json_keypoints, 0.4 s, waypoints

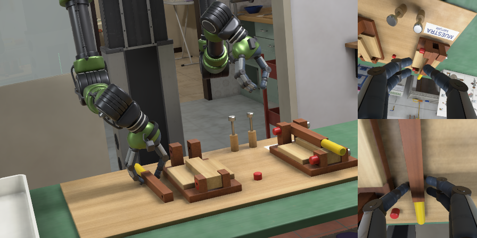R 510 -160 33, -8 -1 -100, 6 -100 0, 33, tips 0 -26 146, 12 24 147, -12 24 146. L 434 216 207, 48 0 -88, -14 99 -8, 21, tips 0 20 145, 12 -18 146, -12 -18 146. Base. Camera 2006 -485 586, -93 27 -26, 30 95 -12
{"right": {"points": [520.0, -158.7, 152.4, 508.3, -133.4, 32.7, 511.3, -186.1, 32.9], "thumb": [0.0, -25.6, 145.6], "index": [11.5, 24.2, 146.7], "middle": [-11.5, 24.3, 146.4]}, "left": {"points": [376.6, 215.8, 312.2, 430.9, 235.8, 205.2, 436.7, 195.7, 208.3], "thumb": [0.0, 19.6, 145.4], "index": [11.5, -18.1, 146.1], "middle": [-11.5, -18.1, 146.1]}, "base": [0.0, 0.0, 0.000]}

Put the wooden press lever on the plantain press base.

{"right": {"points": [520.1, -158.8, 151.7, 508.7, -138.0, 32.0, 511.2, -181.8, 32.2], "thumb": [0.0, -20.6, 145.6], "index": [11.5, 19.2, 146.7], "middle": [-11.5, 20.3, 146.4]}, "left": {"points": [376.5, 215.8, 312.3, 430.8, 235.7, 205.2, 436.6, 195.7, 208.4], "thumb": [0.0, 19.7, 145.4], "index": [11.5, -18.5, 145.9], "middle": [-11.5, -18.5, 145.9]}, "base": [0.2, -0.1, 0.000]}
